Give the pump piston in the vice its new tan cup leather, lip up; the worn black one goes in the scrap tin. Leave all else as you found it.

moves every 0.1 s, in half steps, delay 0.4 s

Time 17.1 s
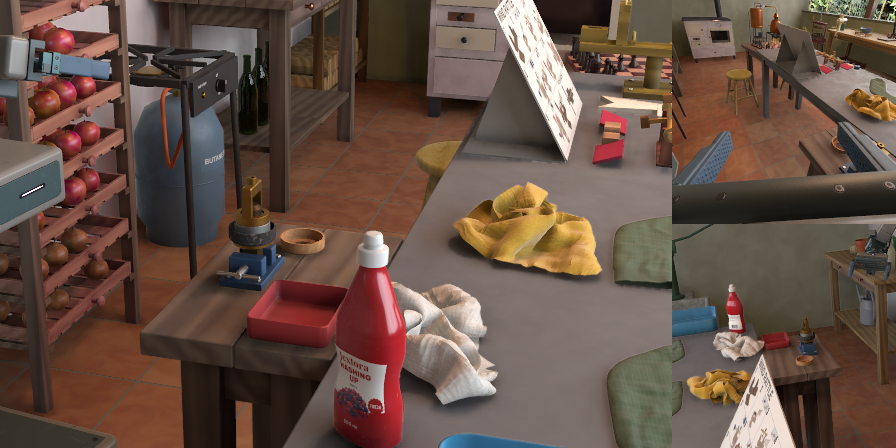C521 R420581587566528570575487435110e359500601

hold
R507502499498504501500
R517504496497508505500
R533506494493516511500
R550510488488524517500
R561512487485530520500
R563512485485532520500
R563512485485532520500
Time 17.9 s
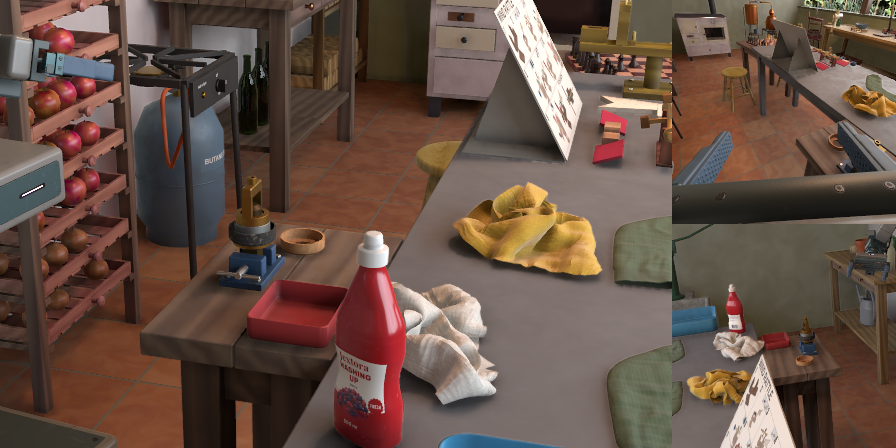C521 R422582586568530567572487432110e359500602

R561512484486532521500
R564512484485532523500
R563512483484532521500
R561512484484532521500
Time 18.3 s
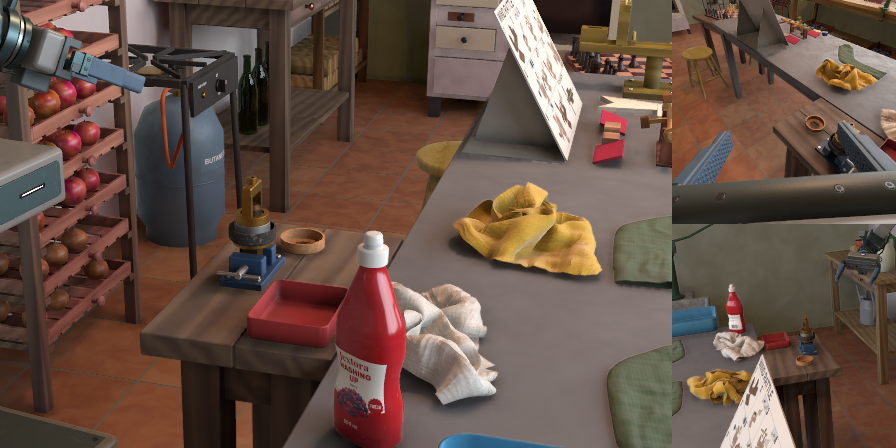C521 R435584583575545548559489420110e358498609

R559512483485532520500
R559512483485532520500
R559512483484532521500
R557510485485530520500
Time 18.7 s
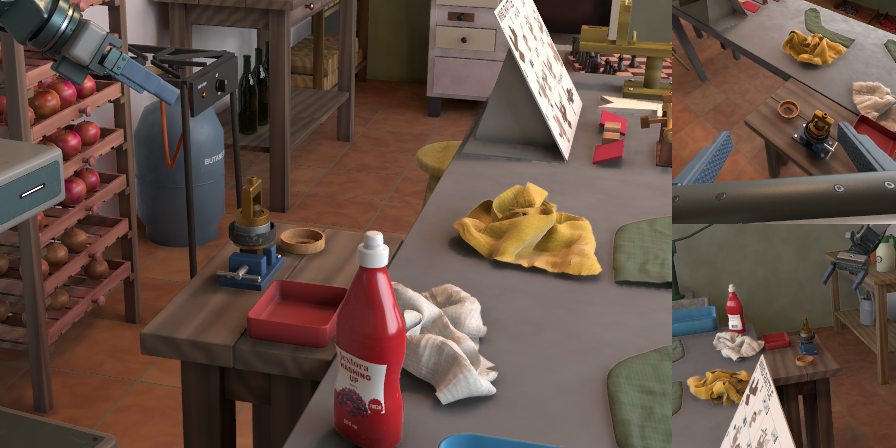C521 R448587580575561526541488410110e357497615

R553508486487528518500
R548506487488528517500
R548506487487526516500
R545506489489524514500e553510514
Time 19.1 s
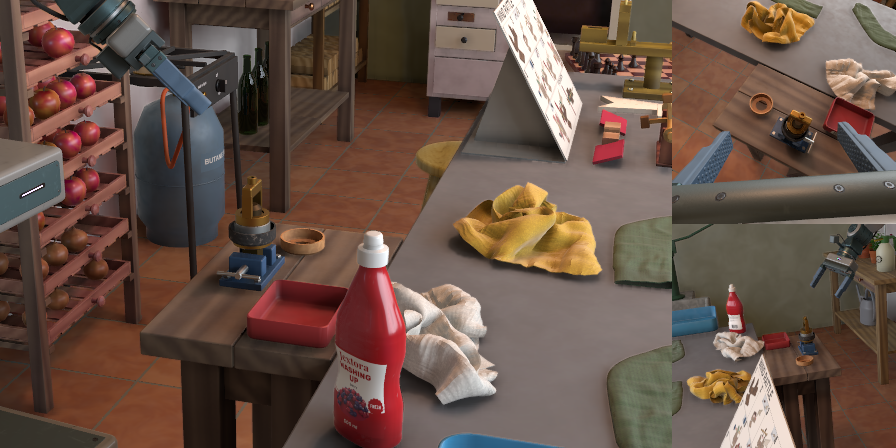C521 R460589577568573503523483404110e359497617

R532504492492518509500
R517502496495512507500
hold
hold
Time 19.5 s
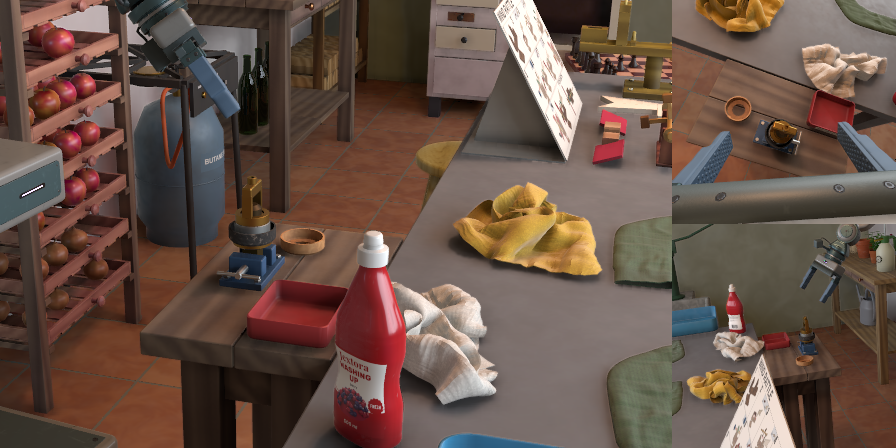C521 R470591574558580484508476403110e367498616

R499500498
hold
R502502499500502500460
R502512496504504505460
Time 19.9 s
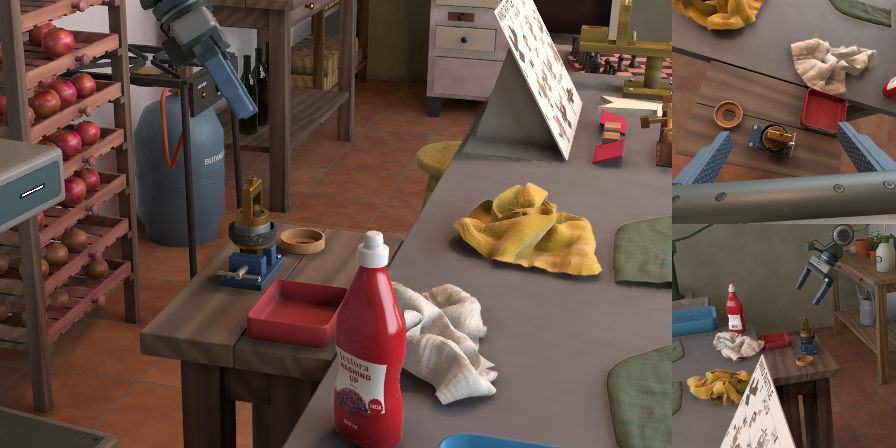C521 R474591573553582478501473404110e373500618

R505522493508508514461
R508534488515512521500
R510542487517518527500
R509548485518520529500
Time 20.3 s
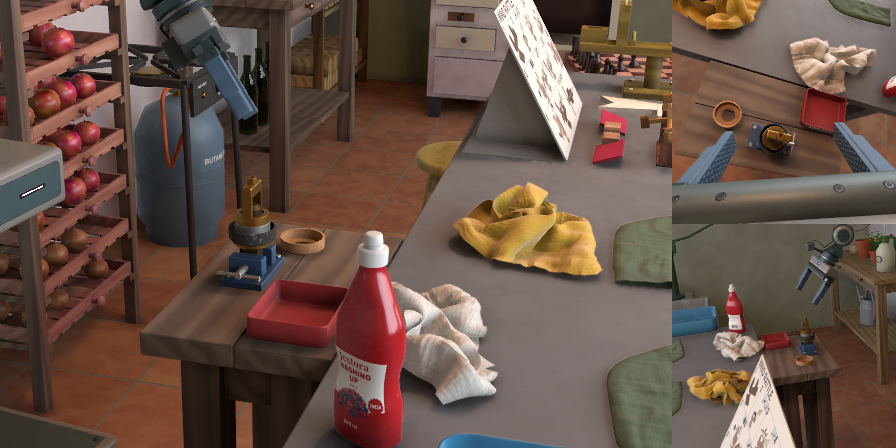C521 R474591573552582477501473404087e373500618

R507548489518520529500
R501548492520520531500
R498546494520520531500
R496546498520520531500
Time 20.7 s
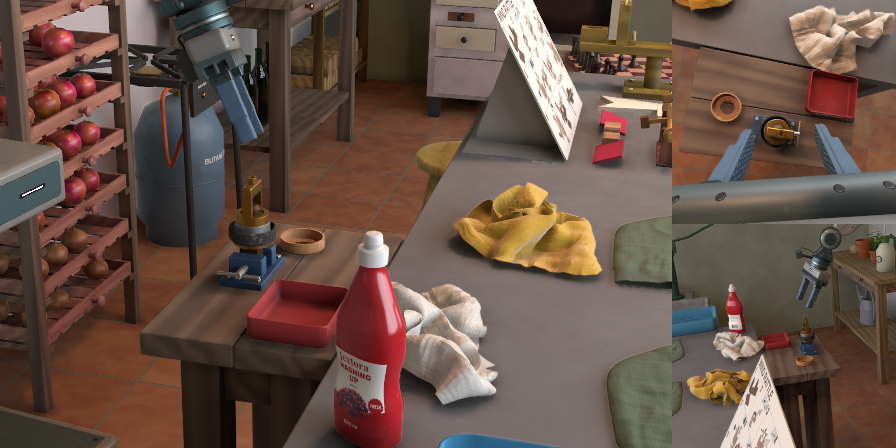C521 R475599571536591482494483402063e382503616

R494544502519518526500
R495548504514514520500
R497548503508508514500
R498540501505504506500
